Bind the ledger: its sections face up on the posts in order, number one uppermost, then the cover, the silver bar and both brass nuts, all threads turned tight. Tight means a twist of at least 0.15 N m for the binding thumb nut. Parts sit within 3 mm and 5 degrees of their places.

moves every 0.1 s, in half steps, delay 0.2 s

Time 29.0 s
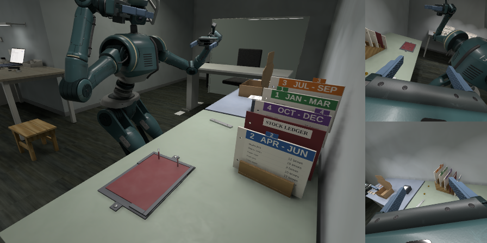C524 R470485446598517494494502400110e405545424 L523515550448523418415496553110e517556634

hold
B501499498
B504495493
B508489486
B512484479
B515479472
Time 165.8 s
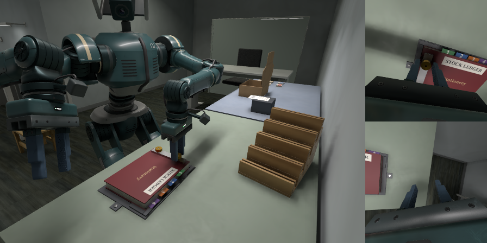C524 R439561325514590458483461410046e362529372 L496593390502600500470501404031e528536457

L500500500498434499500
hold
L500500500500498500500
hold
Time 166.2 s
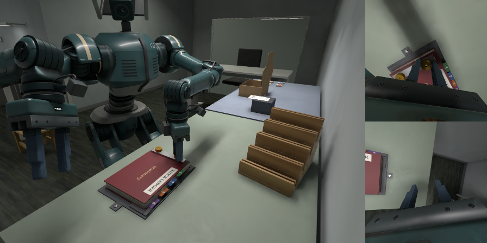C524 R439561325514590458483461410046e362529372 L496593390501600500528500404028e528537457

hold
hold
L500500500500546500492
L500500500502592501500
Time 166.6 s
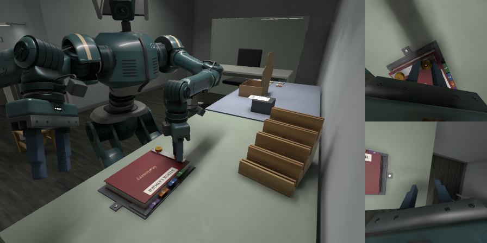C524 R439561325514590458483461410046e362529372 L496593390501600500529500404028e528537457

L500500500502610501500
L500500500502612501500
L500500500502612499500
L500500500501610498500
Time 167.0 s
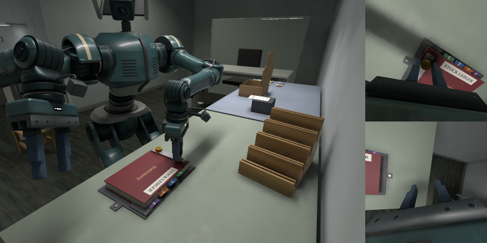C524 R439561325514590458483461410046e362529372 L496593390501600501466501406028e528536457

L500500500500610500500
L500500500502612501500
L500500500502612501500
L500500500502612501500
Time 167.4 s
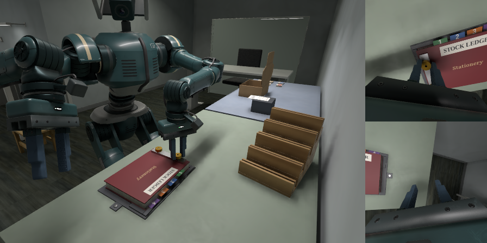C524 R439561325514590458483461410046e363529372 L496593390501600500407501462023e528534457

L500500500502612501500
L500500500502612499500
L500500500502612499500
L500500500502610501500
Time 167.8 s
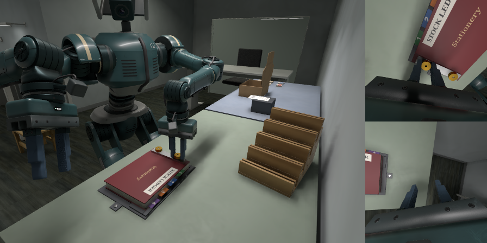C524 R439561325514590458483461410046e362529372 L496593390501600500410501544023e528532457

L500500500502610501500
L500500500502612501500
L500500500502612501500
L500500500502612501500
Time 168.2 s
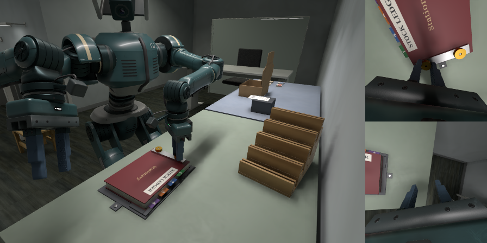C524 R439561325514590458483461410046e362529372 L496593390501600500482500598022e528531457

L500500500502612501500
L500500500502612499500
L500500500502612499500
L500500500502612501500
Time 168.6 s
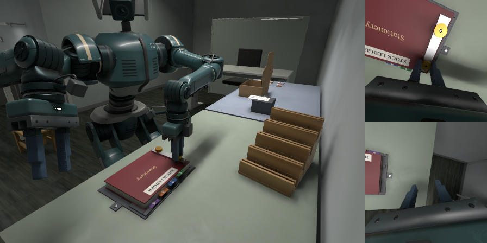C524 R439561325514590458483461410046e362529372 L496593391501600500553499585022e528530457

L500500500502610501500
L500500500502596501500
L500500500500520500500
L500500500498436499509
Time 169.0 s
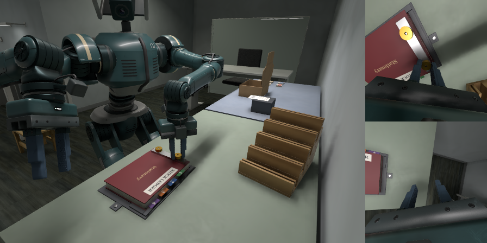C524 R439561325514590458483461410046e362529372 L496593391501600500598499519022e528529457

L500500500498396499500
L500500500498388499500
L500500500500388500500
L500500500500388500500
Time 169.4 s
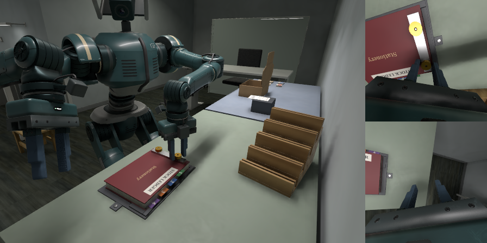C524 R439561325514590458483461410046e362529372 L496593390501600500580499560031e528529457

L500500500498388499500e499514502
L500500500498388499500
L500500500498388501500
L500500500498390499500
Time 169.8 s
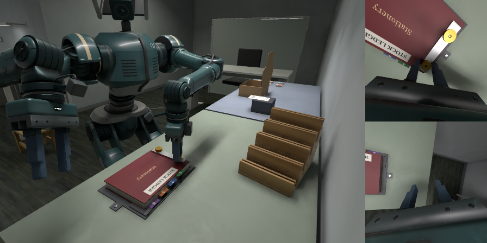C524 R439561325514590458483461410046e362529372 L496593391501600501509499600031e528531457

L500500500498390499500
L500500500498388499500
L500500500498388499500
L500500500498388499500
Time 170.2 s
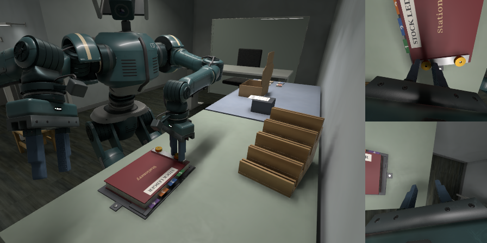C524 R439561325514590458483461410046e362529372 L496593391501600501425500566031e528532457

L500500500498390499500
L500500500498390499500
L500500500498388499500
L500500500498388499500
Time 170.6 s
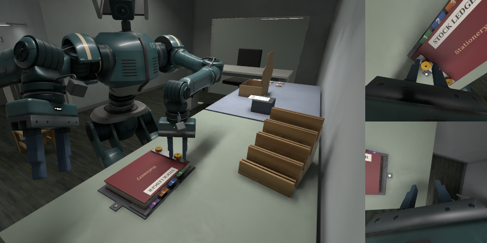C524 R439561325514590458483461410046e362529372 L496593391501600501401501489031e528534457

L500500500498388499500
L500500500498388499500
L500500500498390499500
L500500500498390501497
